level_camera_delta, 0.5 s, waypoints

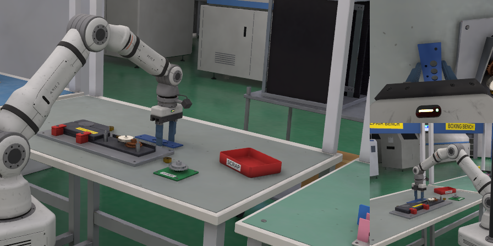R -37 580 1963, -1 100 0, -62 0 -78, 52. Camera 592, 1 25 97, 100 -5 0

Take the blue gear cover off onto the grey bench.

R500501499499500500514
